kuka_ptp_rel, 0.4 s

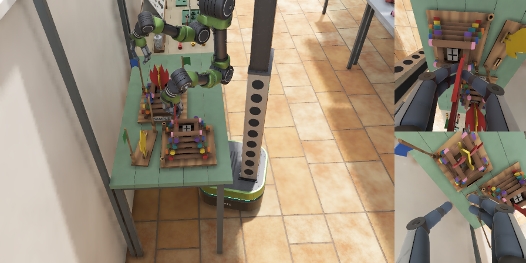R joints -51 34 91 -37 -103 -130, 493 187 1213, 0 0 -100, -97 26 0, 30, tips 0 -24 146, 12 23 146, -12 23 147. L joints 68 -11 133 35 -105 145, 244 444 1110, -5 -22 -97, 97 23 -10, 0, tips 0 9 144, 12 -7 146, -12 -7 147. Torso joints 818. Base. Camera -189 1609 2203, 19 -68 -71, -97 -23 -4

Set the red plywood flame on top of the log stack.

R: PTP_REL {A1 0.00, A2 0.07, A3 -0.18, A4 0.01, A5 0.06, A6 0.04}
R: GRIP(30.1)
L: PTP_REL {A1 4.99, A2 -5.10, A3 -0.99, A4 -0.06, A5 2.81, A6 -6.73}
